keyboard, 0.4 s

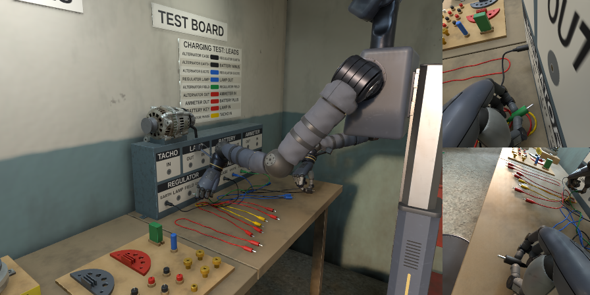R 389 472 1242, 15 96 -22, -83 0 -56, 1, tips 18 35 106, 19 57 108, 7 46 62, -10 43 56, -22 42 51. L -87 456 1133, -23 91 34, 36 -25 90, 1, tips 20 -35 106, 19 -56 108, 7 -45 63, -10 -43 56, -22 -41 51. Base. Camera 496, 0 21 98, 100 0 0

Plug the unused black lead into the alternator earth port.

R> x1 L> a6 w2 x1
